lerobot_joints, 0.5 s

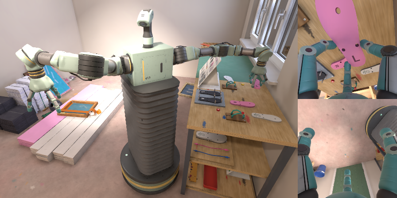R joints 112 21 72 112 32 111 -83, 165 -587 278, 0 0 -100, 0 100 0, 142, tips 0 -82 147, 71 41 147, -71 41 147. L joints 118 94 -117 55 -127 109 -23, 254 781 119, 1 0 -100, 64 77 1, 61, tips 0 38 146, 30 -17 145, -37 -21 146. Torso joints 323. Base. Camera 988 -424 709, -79 34 -52, 41 91 -3
{"right_j1.pos": 111.5, "right_j2.pos": 21.4, "right_j3.pos": 72.0, "right_j4.pos": 111.6, "right_j5.pos": 31.7, "right_j6.pos": 111.4, "right_j7.pos": -82.7, "right_grip.pos": 100, "right_thumb_x.pos": 0.0, "right_thumb_y.pos": -81.8, "right_thumb_z.pos": 146.7, "right_index_x.pos": 70.7, "right_index_y.pos": 40.8, "right_index_z.pos": 146.7, "right_middle_x.pos": -70.7, "right_middle_y.pos": 40.8, "right_middle_z.pos": 146.7, "left_j1.pos": 117.8, "left_j2.pos": 93.6, "left_j3.pos": -116.5, "left_j4.pos": 54.5, "left_j5.pos": -126.7, "left_j6.pos": 108.8, "left_j7.pos": -23.0, "left_grip.pos": 43, "left_thumb_x.pos": 0.0, "left_thumb_y.pos": 38.5, "left_thumb_z.pos": 146.3, "left_index_x.pos": 29.6, "left_index_y.pos": -17.5, "left_index_z.pos": 144.9, "left_middle_x.pos": -36.7, "left_middle_y.pos": -20.7, "left_middle_z.pos": 145.8, "t1.pos": 323.4, "forward.pos": 0.0, "left.pos": 0.0, "turn_left.pos": 0.0}

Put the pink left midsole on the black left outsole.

{"right_j1.pos": 111.4, "right_j2.pos": 21.3, "right_j3.pos": 72.1, "right_j4.pos": 111.6, "right_j5.pos": 31.7, "right_j6.pos": 111.4, "right_j7.pos": -82.6, "right_grip.pos": 100, "right_thumb_x.pos": 0.0, "right_thumb_y.pos": -81.8, "right_thumb_z.pos": 146.7, "right_index_x.pos": 70.7, "right_index_y.pos": 40.8, "right_index_z.pos": 146.8, "right_middle_x.pos": -70.7, "right_middle_y.pos": 40.8, "right_middle_z.pos": 146.8, "left_j1.pos": 105.6, "left_j2.pos": 112.4, "left_j3.pos": -96.5, "left_j4.pos": 93.0, "left_j5.pos": -137.1, "left_j6.pos": 121.3, "left_j7.pos": -53.2, "left_grip.pos": 28, "left_thumb_x.pos": 0.0, "left_thumb_y.pos": 27.6, "left_thumb_z.pos": 144.6, "left_index_x.pos": 23.1, "left_index_y.pos": -13.3, "left_index_z.pos": 143.6, "left_middle_x.pos": -23.6, "left_middle_y.pos": -14.4, "left_middle_z.pos": 144.1, "t1.pos": 323.5, "forward.pos": 0.0, "left.pos": -0.1, "turn_left.pos": 0.0}
